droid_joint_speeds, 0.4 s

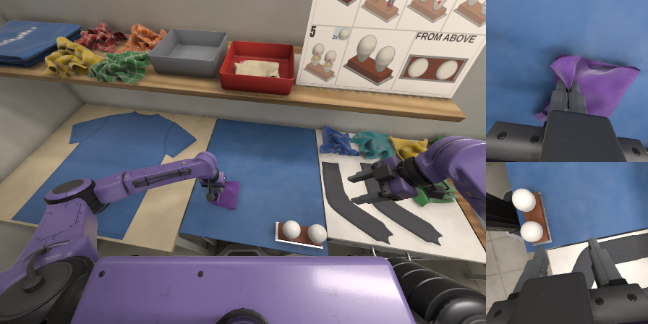R joints 115 116 76 137 -37 -108 -19, 310 -336 245, 8 41 -91, 98 -20 0, 60. L joints 58 45 94 111 -89 -89 89, 408 106 16, -1 -13 -99, -8 -99 13, 6. Torso joints 753. Base. Head 0 57. Camera 120 0 695, 54 0 -84, 0 -100 0

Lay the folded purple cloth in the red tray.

[0.00, 0.00, 0.00, 0.00, 0.00, 0.00, 0.00, 0.37, 0.16, -0.07, -0.06, 0.05, 0.14, -0.24, 0.23, 0.96, 0.000, 0.000, 0.000, 0.000, 0.00, 0.00]
